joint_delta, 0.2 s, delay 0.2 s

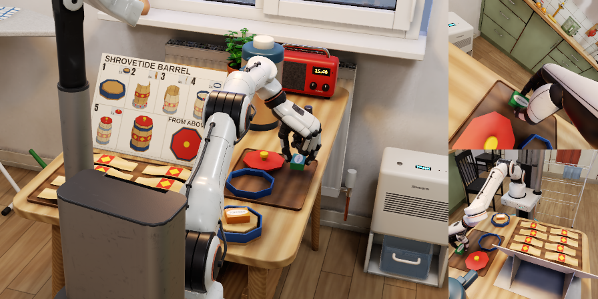R joints -12 54 50 -66 96 71, 810 18 808, 1 1 -100, 17 -99 0, 19, tips 21 37 176, 22 93 178, 10 61 91, -14 58 81, -31 59 73. Torso joints 361. Base. Camera -910 -501 1772, 81 36 -47, 42 -91 4

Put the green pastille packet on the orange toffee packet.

R487385634509621640486t501511497i501489497m500502499r499501500l500501499
